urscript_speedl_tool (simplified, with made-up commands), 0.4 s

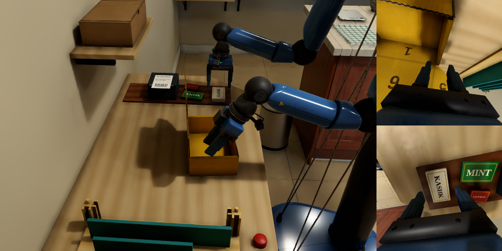R 128 687 1290, 0 100 0, -100 0 7, 76. L 62 636 804, -56 83 -2, 4 0 -100, 40. Base. Camera 755, 0 57 82, 100 0 0

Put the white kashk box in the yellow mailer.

right: speedl(in_tool([0.000, -0.003, 0.077, 0.00, 0.00, 0.00]), a=5)
right: rq_move(49)
left: speedl(in_tool([0.000, 0.000, 0.000, 0.00, 0.00, 0.00]), a=5)
left: rq_move(145)
set_base([0.000, 0.000, 0.000])
